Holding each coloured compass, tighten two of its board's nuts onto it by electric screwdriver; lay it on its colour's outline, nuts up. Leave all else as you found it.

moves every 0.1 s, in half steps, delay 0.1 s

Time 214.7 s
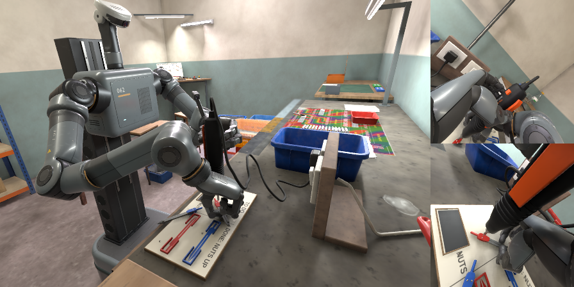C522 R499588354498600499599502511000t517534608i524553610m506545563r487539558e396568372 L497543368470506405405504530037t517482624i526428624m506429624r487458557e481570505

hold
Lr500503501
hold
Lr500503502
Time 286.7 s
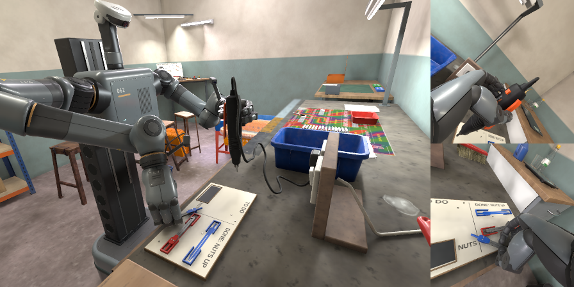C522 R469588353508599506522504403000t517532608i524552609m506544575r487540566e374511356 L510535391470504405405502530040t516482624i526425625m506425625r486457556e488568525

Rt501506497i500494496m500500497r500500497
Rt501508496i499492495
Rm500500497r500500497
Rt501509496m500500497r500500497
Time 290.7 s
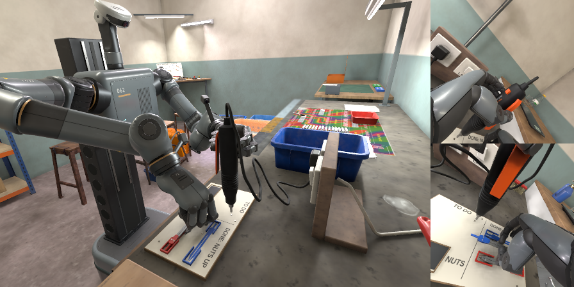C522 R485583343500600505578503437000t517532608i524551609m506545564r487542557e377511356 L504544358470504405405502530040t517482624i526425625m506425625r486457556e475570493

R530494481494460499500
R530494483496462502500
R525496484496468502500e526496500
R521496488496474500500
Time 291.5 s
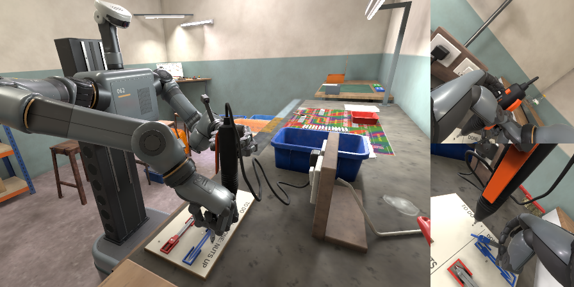C522 R494581337498600500596502473000t517532608i524551609m506545564r487542557e385512356 L504544358470504405405502530040t517482624i526425625m506425625r486457556e475570493

hold
R500498502
hold
hold
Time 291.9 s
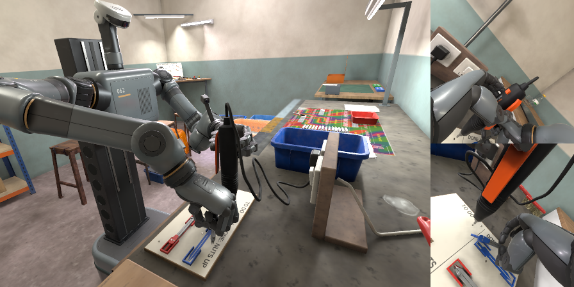C522 R494581337497600500596503473000t517532608i524551609m506545564r487542557e385512356 L504544358470504405405502530040t517482624i526425625m506425625r486457556e475570493

hold
hold
hold
hold
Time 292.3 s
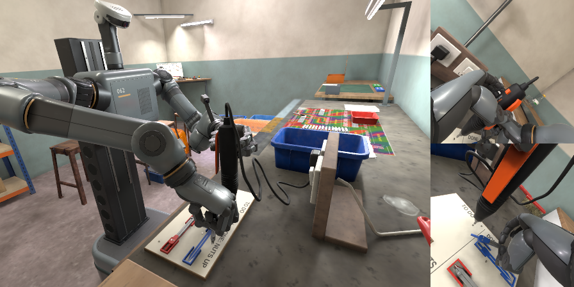C522 R494581337497600500596503473000t517532608i524551609m506545564r487542557e385512356 L504544358470504405405502530040t517482624i526425625m506425625r486457556e475570493

Lt502477495
hold
Lm500511497r500502501
Lt503482497i499510498m500508498
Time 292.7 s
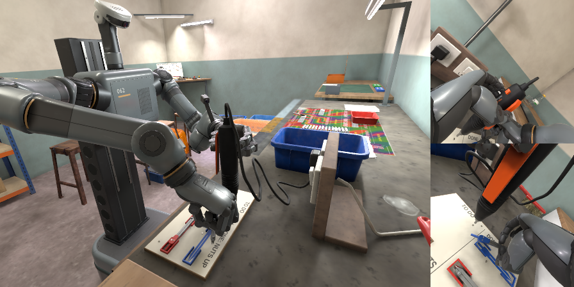C522 R494582337497600500596503473000t517532608i524551609m506545564r487542557e385512356 L504544358470504405405502530040t516482624i526425625m506425625r486457556e475570493

hold
Lt503481497r500502501
hold
Li499509498r500502501
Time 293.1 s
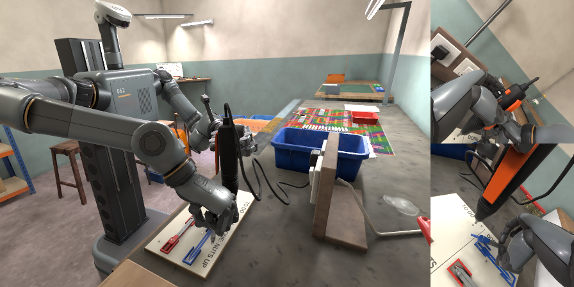C522 R494581337497600500596503473000t517532608i524551609m506545564r487542557e385512356 L504544358470504405405502530041t516482624i526425625m506425625r487460558e475570493

hold
hold
hold
Rt502509496i499492496m500500499r500501500
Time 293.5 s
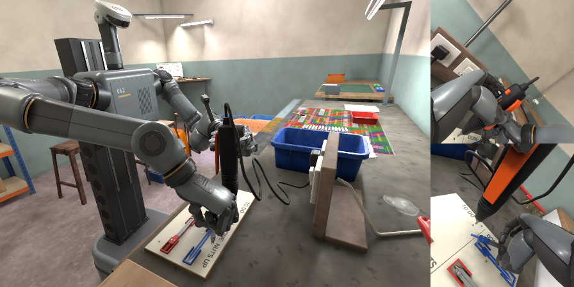C522 R494581337497600500596503473000t517532608i524551609m506545564r487542557e385512356 L504544358470504405405502530041t516482624i526425625m506425625r487461559e475570493

hold
hold
hold
hold
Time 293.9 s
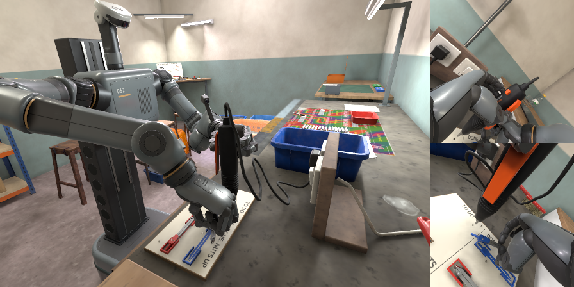C522 R494581337497600500596503473000t517532608i524551610m506545563r486543557e385512356 L504544358470504405405502530041t516482624i526425625m506425625r487461559e475570493

hold
hold
hold
hold
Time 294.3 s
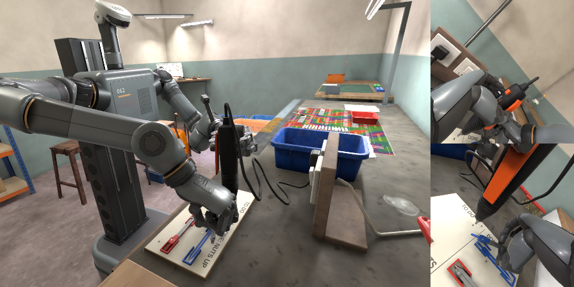C522 R494581337497600500596503473000t517532608i524551610m506545563r486543557e385512356 L504544358470504405405502530041t516482624i526425625m506425625r487461559e475570493

hold
hold
hold
hold
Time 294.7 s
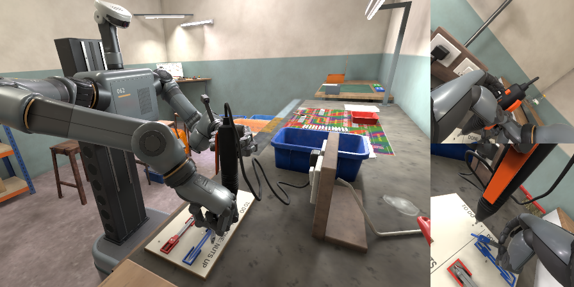C522 R494581337497600500596503473000t517532608i524551610m506545563r486543557e385512356 L504544358470504405405502530041t516482624i526425625m506425625r487461559e475570493

hold
hold
hold
hold
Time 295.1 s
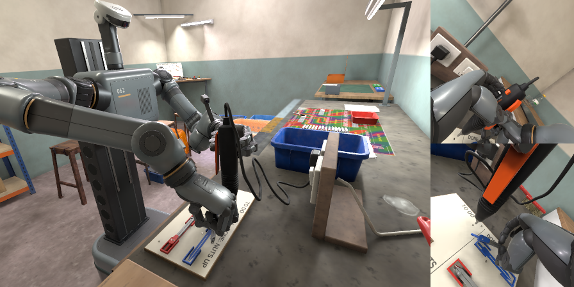C522 R494581337497600500596503473000t517532608i524551610m506545563r486543557e385512356 L504544358470504405405502530041t516482624i526425625m506425625r487461559e475570493

hold
L502500504500500502500
L503502508
L503504508500500502500
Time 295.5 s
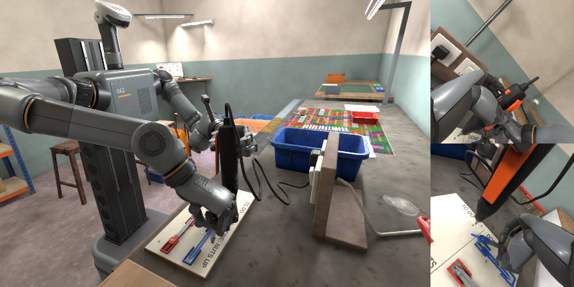C522 R494582337497600500596503473000t517532608i524551610m506545563r486543557e385512356 L505545359470503405405501530041t516482624i526425625m506425625r487461559e475570494

L500504504
hold
hold
L500498500
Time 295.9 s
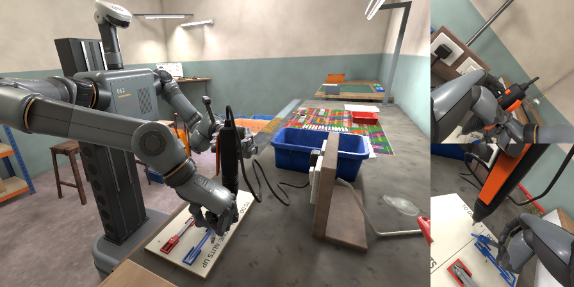C522 R494582337497600500596503473000t517532608i524551610m506545563r486543557e385512356 L505546359470503405405500530041t516482624i526425625m506425625r487461559e475571494

hold
hold
hold
hold
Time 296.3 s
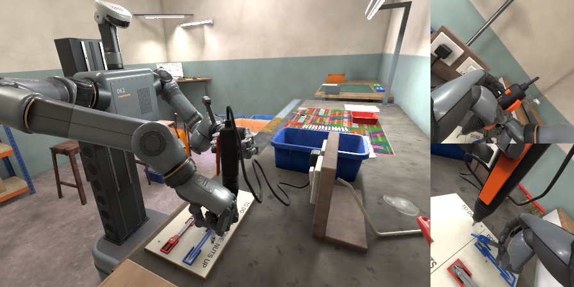C522 R494581337497600500596503473000t517532608i524551610m506545563r486543557e385512356 L505546359470503405405500530041t516482624i526425625m506425625r487461559e475571494

hold
hold
hold
hold
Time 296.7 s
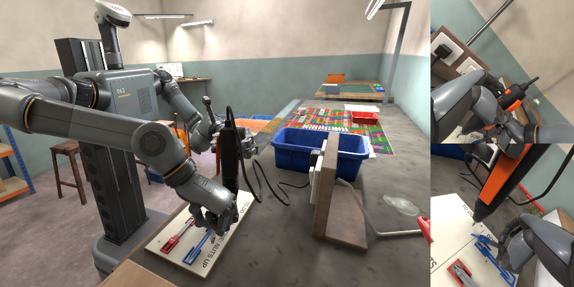C522 R494581337497600500596503473000t517532608i524551610m506545563r486543557e385512356 L505546359470503405405500530041t516482624i526425625m506425625r487461559e475571494

hold
hold
hold
hold
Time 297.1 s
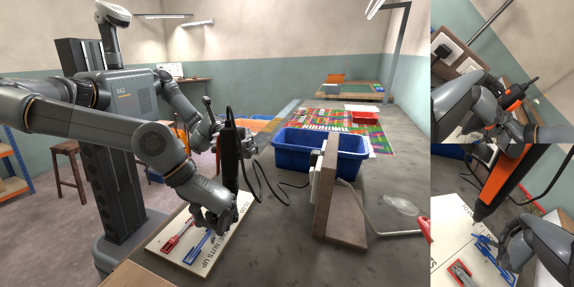C522 R494581337497600500596503473000t517532608i524551610m506545563r486543557e385512356 L505546359470503405405500530041t516482624i526425625m506425625r487461559e475571494

hold
L498498504
Ri499492494 L496498504
hold
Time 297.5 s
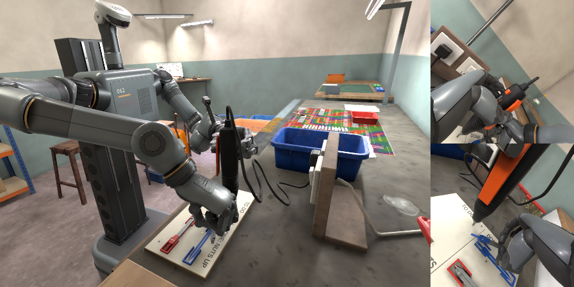C522 R494581337497600500596503473000t517532608i524551610m506545563r486543557e385512356 L505546359470503405405500530041t516482624i526425625m506425625r487461559e475571494

hold
hold
hold
hold
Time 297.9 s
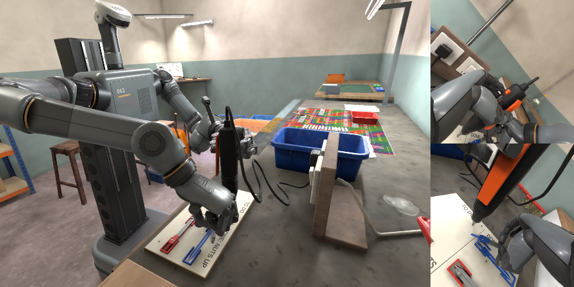C522 R494581337497600500596503473000t517532608i524551610m506545563r486543557e385512356 L505546359470503405405500530041t516482624i526425625m506425625r487461559e475571494

hold
hold
hold
hold
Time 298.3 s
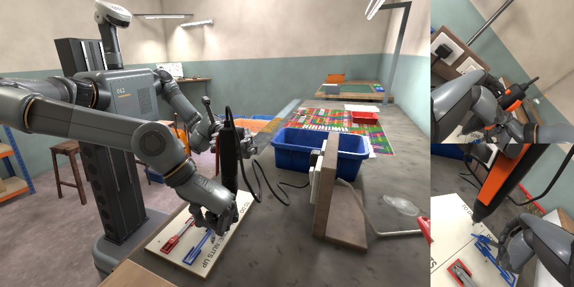C522 R494581337497600500596503473000t517532608i524551610m506545563r486543557e385512356 L505546359470503405405500530041t516482624i526425625m506425625r487461559e475571494

hold
hold
hold
hold
